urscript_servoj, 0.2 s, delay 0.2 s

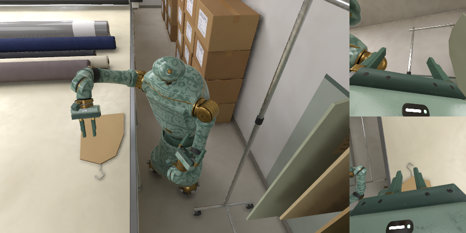R joints 135 23 -83 74 -106 97 -22, 666 -56 248, 35 37 -86, 74 -67 1, 31. L joints 23 0 6 115 -23 108 -11, 362 306 169, -45 17 87, 36 93 1, 110. Torso joints 118. Camera 988 609 961, -61 -42 -67, -59 80 4
servoj([2.3539, 0.4028, -1.4490, 1.2943, -1.8565, 1.6867, -0.3810]) # right
rq_move(184) # right
servoj([0.4026, -0.0071, 0.1029, 2.0126, -0.3994, 1.8926, -0.1844]) # left
rq_move(0) # left
set_torso([0.118])

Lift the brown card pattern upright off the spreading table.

servoj([2.3218, 0.3253, -1.5206, 1.2190, -1.8643, 1.7242, -0.4229]) # right
rq_move(90) # right
